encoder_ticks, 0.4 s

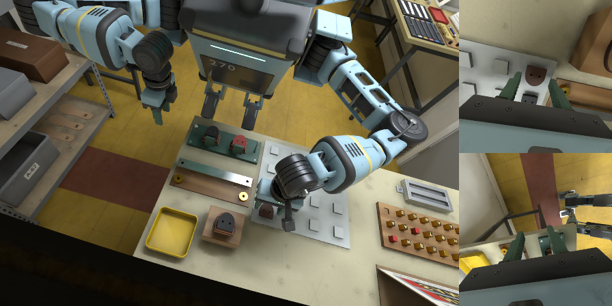R joints 133 46 -90 132 -79 91 -4, 374 -167 111, 0 0 -100, -100 0 0, 46. L joints 122 41 -92 99 89 -89 58, 536 210 36, 0 2 -100, 0 -100 -2, 56. Torso joints 332. Base. Camera 794 61 650, -55 0 -84, -23 96 15
3565,2573,1028,3550,1154,3086,2002,46,3438,2519,998,3173,3062,1040,2703,56,332,0,0,2048

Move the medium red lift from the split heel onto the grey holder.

3565,2573,1028,3550,1154,3086,2001,46,3486,2513,1012,3298,3110,1007,2833,56,332,0,0,2048
